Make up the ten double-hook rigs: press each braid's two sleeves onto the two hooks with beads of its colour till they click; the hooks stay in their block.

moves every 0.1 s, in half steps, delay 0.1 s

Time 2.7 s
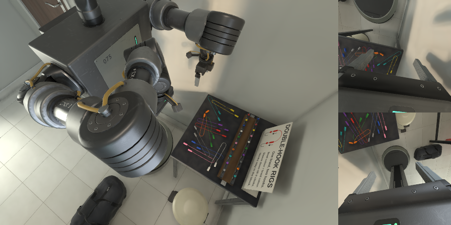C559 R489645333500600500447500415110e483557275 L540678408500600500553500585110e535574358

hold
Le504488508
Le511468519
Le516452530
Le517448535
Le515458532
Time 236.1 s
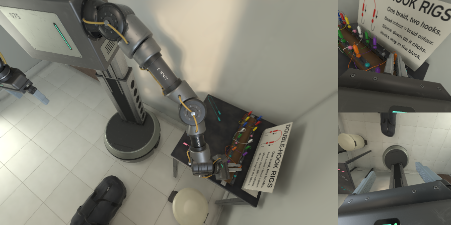C559 R367627340500600500403500525110e310539328 L582711293594534504504500400008e517631330

hold
L497496501501500503500
L486484500499500509500
L473470501499500516500
L460456500498500525500
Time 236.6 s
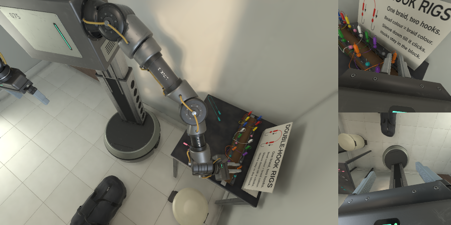C559 R367628340500600500403500525110e310539328 L580710293593536504504501400018e519630330

L449446497499500531500
L442434497498500535500
L442434497498498535500
L450440496497498529500e527446499
L456450495498500525500e518428476
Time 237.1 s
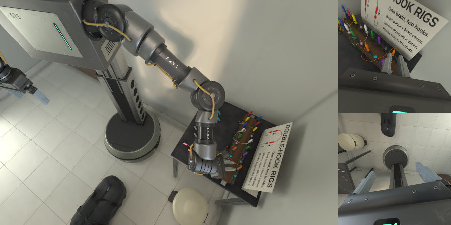C559 R367628340500600500403500525110e310539328 L568697292582558503504500400018e531617335

L463456497500500522500e515416469
L463454502501498520500e515414474
L462454503500498522500e512418482
L469464503501498517500e509440489
L485480504
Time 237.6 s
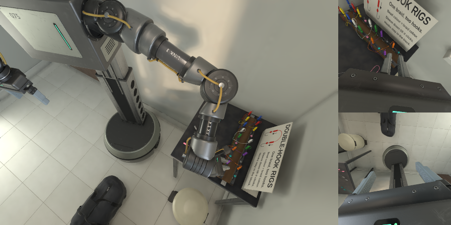C559 R367628340500600500403500525110e310539328 L558686291570572502503499400018e535599330

hold
hold
hold
hold
L499504504499498502500
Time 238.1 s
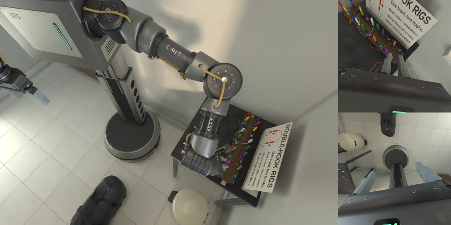C559 R367628340500600500403500525110e310539328 L557684292566575502504500400018e536595330

L502514516492492504500
L505528532486484507500
L508540546479476510500
L510546557472470513500
L514546567466464516500
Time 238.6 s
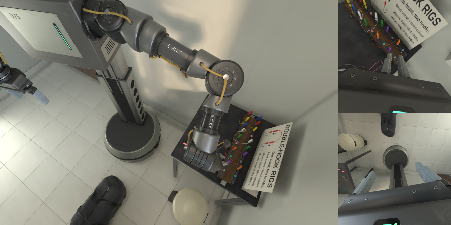C559 R367628340500600500403500525110e310539328 L557689297563578502514492401018e538595334

L514542574462458518500
L514532577459454518500
L511518570459454518500
L512504565459454518500
L508492553459456518500
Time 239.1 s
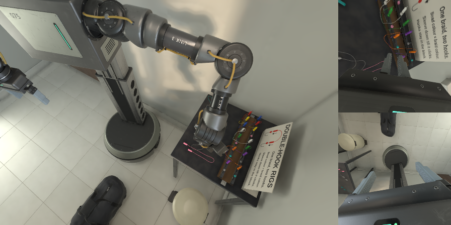C559 R367628340500600500403500525110e310539328 L561698314552585497548467419018e545588348

Re498500499 L506484545462458518500e514436540
L502478533467464517500e507438522
L501476524471468515500
L497476515478476512500
L494484508486484507500
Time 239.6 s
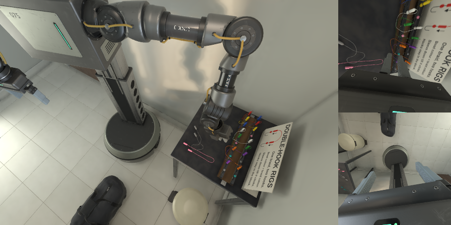C559 R367627340500600500403500525110e310539328 L563694324544589487575456451018e549574357

L498490506492492504500
hold
hold
hold
hold
L501508506499496502500
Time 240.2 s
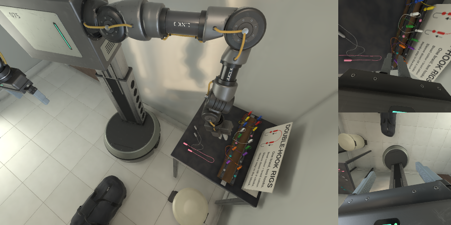C559 R367628340500600500403500525110e310539328 L562692325541590483580456460018e549570358

L502518516497490505500
L505534529493482510500
L507546540488476514500
L512554554485470516500
L515558565482464519500
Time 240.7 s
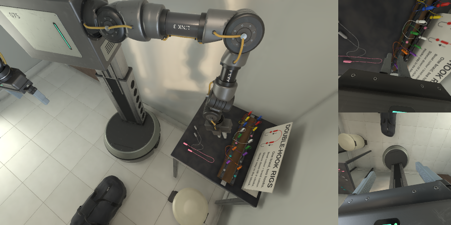C559 R367628340500600500403500525110e310539328 L563698329538591484586459470018e549573358

L521556574481462521500
L523548578478462522500
L525536581478464522500
L522524582478468522500
L520512578480472523500
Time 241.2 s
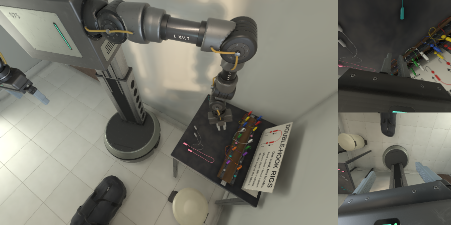C559 R367628340500600500403500525110e310539328 L568710347528594479596473504018e549581358

L514502569481476521500
L510492562484482521500
L504488553487486520500
L500484540491490518500
L497486529493494514500
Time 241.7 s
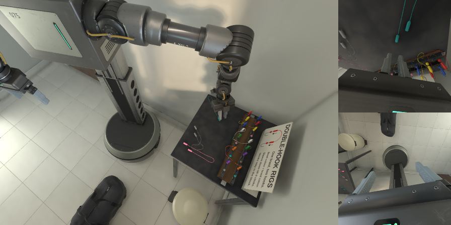C559 R367628340500600500403500525110e310539328 L571710363516594470596492525018e549588361

L498490518496496509500
L496496509
L499498502
hold
hold
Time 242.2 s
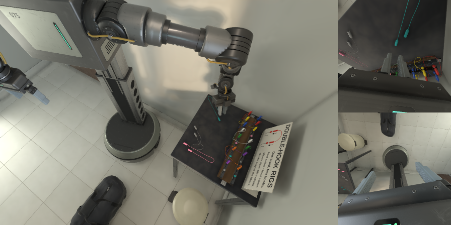C559 R367628340500600500403500525110e310539328 L571708368510594468596500529018e549590362

hold
L500514500
L502532501
L502548501497502501500
L502554501
L500554500
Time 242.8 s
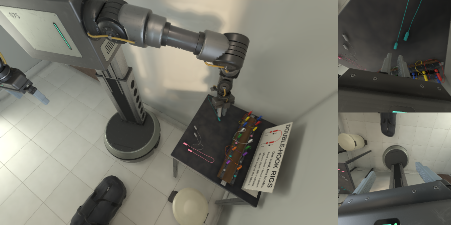C559 R367628340500600500403500525110e310539328 L571715368509594467596500528018e548595363

L501548498
L500540500
L500532500
L499520502
L500510500
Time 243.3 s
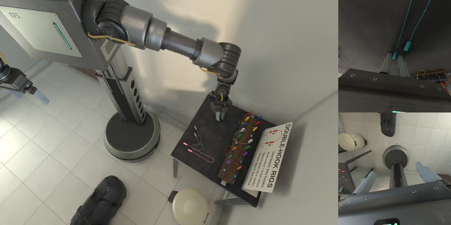C559 R367628340500600500403500525110e310539328 L571725367509594466596501528018e546606366

L500504500
hold
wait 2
L500502500500500500489
hold
hold
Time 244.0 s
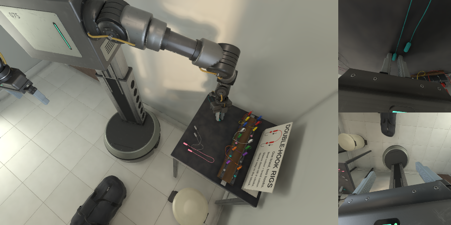C559 R367628340500600500403500525110e310539328 L571726367510594467596500528017e546607366

L498502499500500500497
hold
hold
L498494499
L498476496502504501500
L498464492506512502500
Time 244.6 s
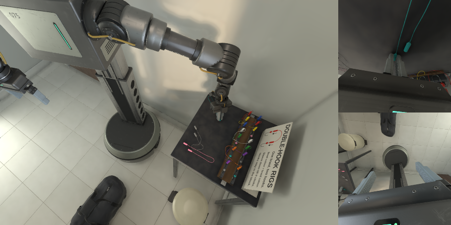C559 R367628340500600500403500525110e310539328 L571725368510594467596500528008e546607366

L498462489514522504500
L496466485518528505500
L497468483522534503500
L497470479523536501500
L495470475525536502500
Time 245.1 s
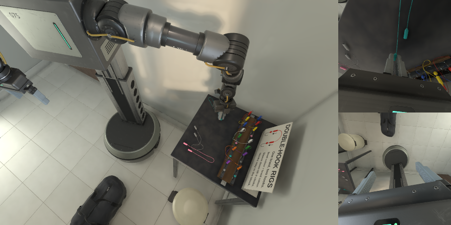C559 R367628340500600500403500525110e310539328 L571717364502598478600499507008e548595361

L495472471524534499500
L495474468524536499500
L495476463524536497500
L495476463524536497500
L495478461523536494500
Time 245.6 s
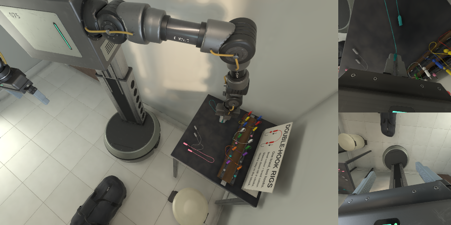C559 R367628340500600500403500525110e310539328 L570711357500600497597500478008e549582358

L496480459523536491500
L494482455521534490500
L494482455522534488500
L495482453522534488500
L496484452520536487500
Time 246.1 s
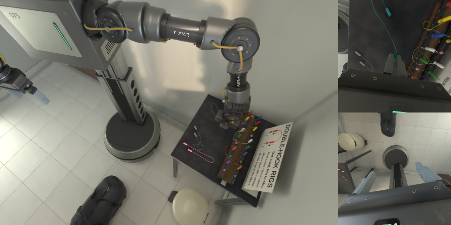C559 R367628340500600500403500525110e310539328 L569706346509599514587499450008e549579356

L497486450519536486500
L497488450520536484500
L495490449518536483500
L496490447517536482500
L496492447515534481500
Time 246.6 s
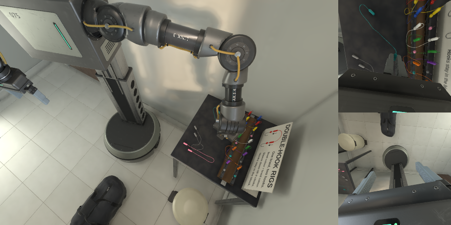C559 R367628340500600500403500525110e310539328 L568703334526593524567500426008e547586352

L496492445513536480500
L498494446514536478500
L499494447513536477500
L499496447510534478500
L500496445508536477500e477530463
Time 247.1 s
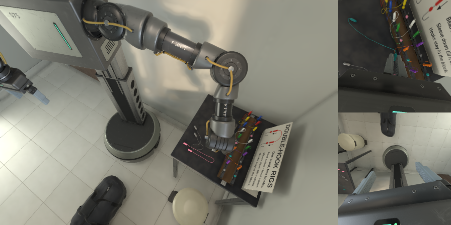C559 R367628340500600500403500525110e310539328 L567701321548584523543500410008e543596345

L501496448508536477500e478530468
L501496448505536477500e480526472
L503500452504534476500
L503500449502536475500
L504500450502536475500
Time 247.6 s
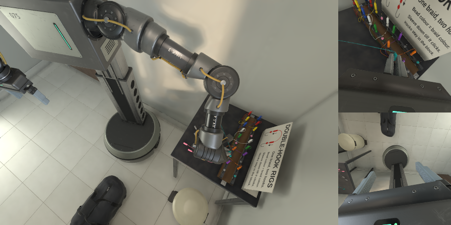C559 R367628340500600500403500525110e310539328 L568700308568572510515500401008e538603338

L505502453501536477500
L508502455498536477500
L509504458497536476500
L510504459497536476500
L511506462494536477500
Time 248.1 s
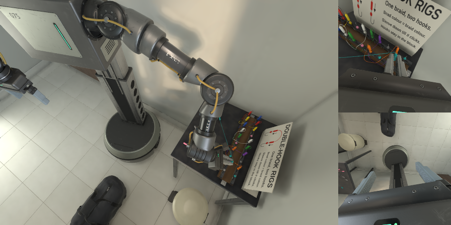C559 R367628340500600500403500525110e310539328 L569701297581557487484500401008e535607336

L513506463494538477500
L512506467491536477500
L514506471490536479500
L514506476491534482500
L517506478493528486500
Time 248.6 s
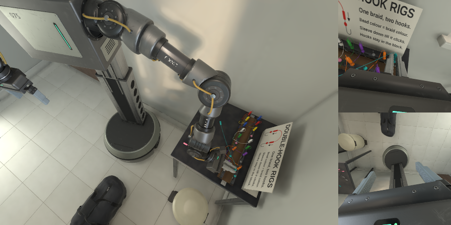C559 R367628340500600500403500525110e310539328 L572703288583540460457500410008e535608335

L520508477494518491500
L520506480
L510504488
hold
hold
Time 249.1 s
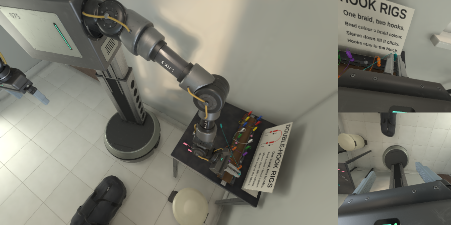C559 R367628340500600500403500525110e310539328 L576704284580534451447500415008e532610332

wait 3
L499504502
L499508502
L498512503
L499514502
L499514502
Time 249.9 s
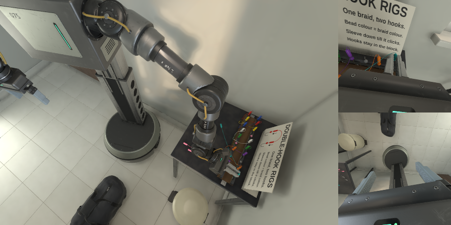C559 R367628340500600500403500525110e310539328 L576706284580534451447500415008e531612332

L500512500
L500510500
L499512502
L499514502
L499514502
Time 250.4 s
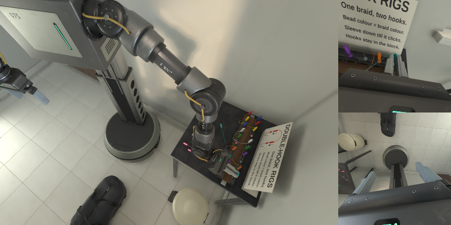C559 R367628340500600500403500525110e310539328 L576709284580534451447500415008e530615332

L498514499
L498516499
L498518499
L498522499
L498520499
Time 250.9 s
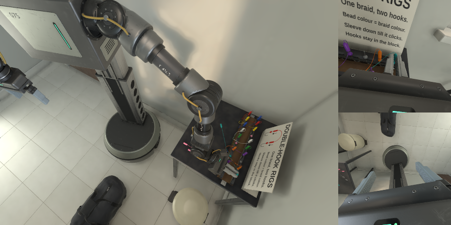C559 R367628340500600500403500525110e310539328 L576711285580533450448500415008e528618332

L498516499
hold
L497512498
L497506498
L497502498
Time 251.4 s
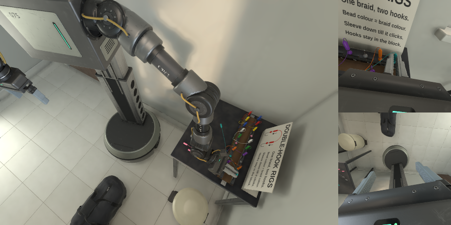C559 R367628340500600500403500525110e310539328 L576712285581532451448500415008e527619332

L497498498
hold
hold
hold
L500500500500500500510
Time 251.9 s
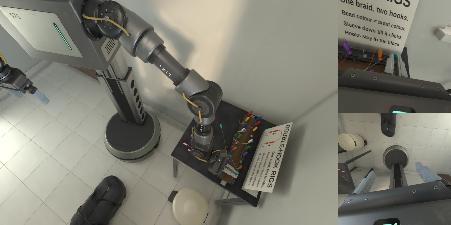C559 R367628340500600500403500525110e310539328 L576711285580534451448500415008e528618332

hold
hold
L500500500
L496496502501502503500
L489488505504506508500
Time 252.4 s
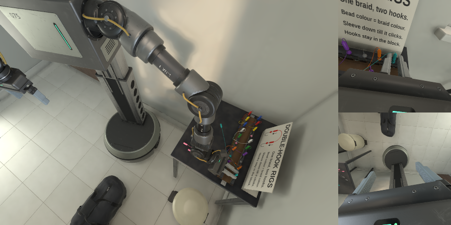C559 R367628340500600500403500525110e310539328 L576711284580534451448500415018e528618332

L483480511508508513500
L478474519514512519500
L473474523518516527500
L471474529522520529500e554422553
L471474533523522530500e554428567
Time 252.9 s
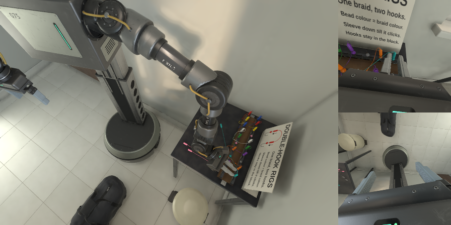C559 R367628340500600500403500525110e310539328 L572707287571547448441500419018e535605334

L473474537523522530500e550432574
L475476541523522530500
L478480548526522527500
L482482553527522528500
L486488561528520526500
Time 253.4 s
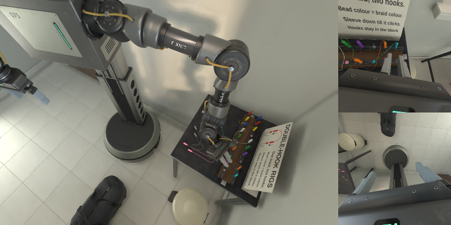C559 R367628340500600500403500525110e310539328 L565701297548572450428500430018e546589350

L492490567529520524500
L496492572529520524500
L501494578532522524500
L506498581533520522500
L510502583533520522500
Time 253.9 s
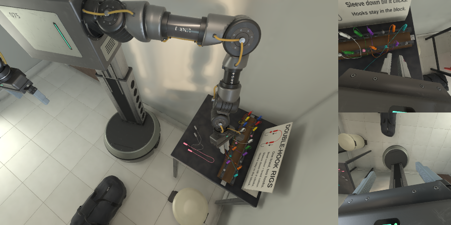C559 R367628340500600500403500525110e310539328 L563699313524590464417500444018e550578362

L513504585533520519500
L516506588534520518500
L518508589535520516500
L521512588535520516500
L523514585536520514500
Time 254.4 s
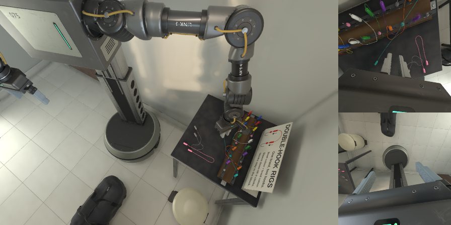C559 R367628340500600500403500525110e310539328 L567700334505599488409500458018e550574365

L523516578536520514500
L523516570536520512500
L522518565537520510500
L518520553535520509500
L514520540532516507500
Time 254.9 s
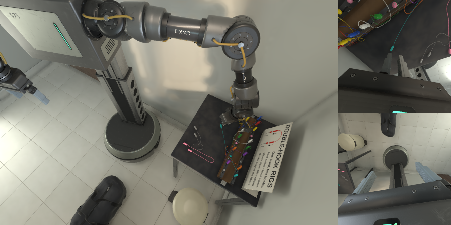C559 R367628340500600500403500525110e310539328 L572704352495598518403499474018e549580359

L510520528521512504500
L507516519513508502500
hold
hold
L500500500
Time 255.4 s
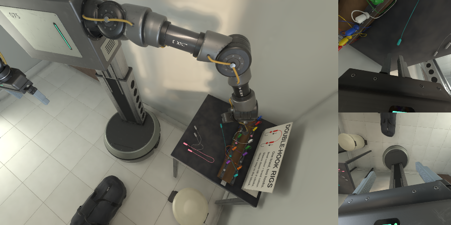C559 R367628340500600500403500525110e310539328 L575708359493594534401499483018e547589352

hold
hold
hold
L497516498500502500500
L492532497500506500500
L489548495498510499500
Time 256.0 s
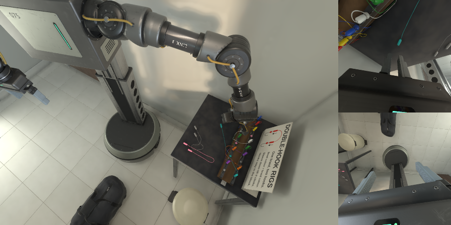C559 R367628340500600500403500525110e310539328 L575709358494594534401499484018e546590352

L490552493498514499500
L490554493498514499500e482542473
L493548496499512497500e482542476
L496540495
L500532500
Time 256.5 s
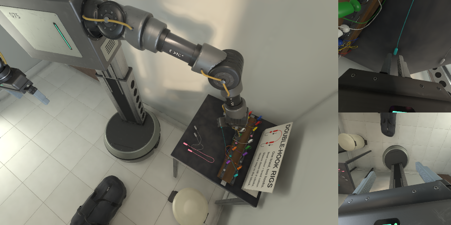C559 R367628340500600500403500525110e310539328 L572721357497594534400500493018e543600346

L499522502
L499512502
hold
hold
L500502500
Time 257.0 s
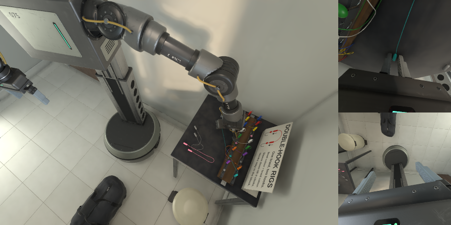C559 R367628340500600500403500525110e310539328 L572726357499594534400501494018e541605345

hold
hold
L500502500500500500488
hold
hold
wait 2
